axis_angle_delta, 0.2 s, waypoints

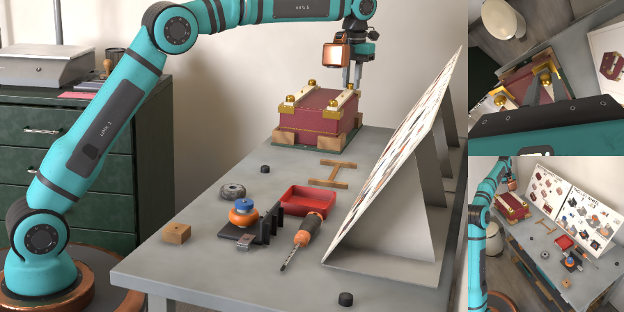R 380 847 932, 0 0 -100, 99 14 0, 23. Camera 1404 -650 1329, -67 67 -33, 70 71 1

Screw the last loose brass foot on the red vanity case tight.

position: 0.0 0.0 0.0; rotation: -0.04 0.04 1.00 2.0; gripper: 3.3
